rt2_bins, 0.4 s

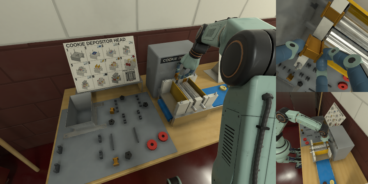R 521 -217 1010, 18 13 -98, -98 -3 -19, 18, tips 0 -38 147, 5 3 147, -7 3 146. Base. Camera 56 186 1437, 68 -21 -70, -29 -96 0

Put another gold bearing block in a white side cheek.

0 128 128 122 128 128 128 250 128 128 128 128 128 128 128 128 128 128 128 128
